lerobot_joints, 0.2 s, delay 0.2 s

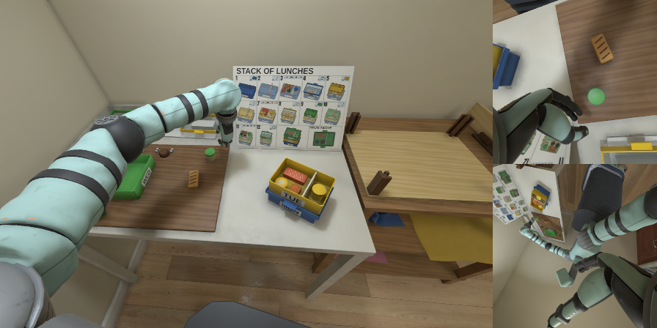R joints 141 135 -76 81 -60 152 -66, 139 -453 630, 38 83 41, -28 53 -80, 81, tips 13 -10 103, 18 89 104, 3 90 105. L joints 77 42 -65 59 100 -100 -69, 639 282 102, 50 56 -66, 44 49 75, 18, tips 13 -24 104, 20 -55 105, 6 -55 105. Torso joints 248. Base. Head 16 42. Camera 135 21 572, 63 21 -75, 28 -96 -3
{"right_j1.pos": 141.2, "right_j2.pos": 135.3, "right_j3.pos": -75.6, "right_j4.pos": 81.0, "right_j5.pos": -60.1, "right_j6.pos": 151.8, "right_j7.pos": -66.2, "right_grip.pos": 100, "right_thumb_x.pos": 12.6, "right_thumb_y.pos": -10.3, "right_thumb_z.pos": 103.3, "right_index_x.pos": 17.8, "right_index_y.pos": 89.0, "right_index_z.pos": 104.3, "right_middle_x.pos": 3.4, "right_middle_y.pos": 89.6, "right_middle_z.pos": 105.3, "left_j1.pos": 76.9, "left_j2.pos": 41.8, "left_j3.pos": -65.3, "left_j4.pos": 58.9, "left_j5.pos": 99.8, "left_j6.pos": -99.6, "left_j7.pos": -68.6, "left_grip.pos": 23, "left_thumb_x.pos": 12.6, "left_thumb_y.pos": -24.0, "left_thumb_z.pos": 104.3, "left_index_x.pos": 19.8, "left_index_y.pos": -54.8, "left_index_z.pos": 105.2, "left_middle_x.pos": 5.6, "left_middle_y.pos": -54.9, "left_middle_z.pos": 105.0, "t1.pos": 247.8, "forward.pos": 0.0, "left.pos": 0.0, "turn_left.pos": 0.0, "pan.pos": 16.1, "tilt.pos": 41.7}

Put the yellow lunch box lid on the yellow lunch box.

{"right_j1.pos": 141.2, "right_j2.pos": 135.3, "right_j3.pos": -75.6, "right_j4.pos": 81.0, "right_j5.pos": -60.2, "right_j6.pos": 151.9, "right_j7.pos": -66.2, "right_grip.pos": 100, "right_thumb_x.pos": 12.6, "right_thumb_y.pos": -10.3, "right_thumb_z.pos": 103.3, "right_index_x.pos": 17.8, "right_index_y.pos": 89.0, "right_index_z.pos": 104.3, "right_middle_x.pos": 3.4, "right_middle_y.pos": 89.6, "right_middle_z.pos": 105.3, "left_j1.pos": 71.3, "left_j2.pos": 47.8, "left_j3.pos": -63.3, "left_j4.pos": 62.8, "left_j5.pos": 88.3, "left_j6.pos": -87.6, "left_j7.pos": -90.7, "left_grip.pos": 22, "left_thumb_x.pos": 12.7, "left_thumb_y.pos": -23.9, "left_thumb_z.pos": 104.3, "left_index_x.pos": 19.8, "left_index_y.pos": -54.3, "left_index_z.pos": 105.3, "left_middle_x.pos": 5.6, "left_middle_y.pos": -54.6, "left_middle_z.pos": 105.0, "t1.pos": 247.7, "forward.pos": 0.0, "left.pos": -0.1, "turn_left.pos": 0.0, "pan.pos": 16.0, "tilt.pos": 41.6}
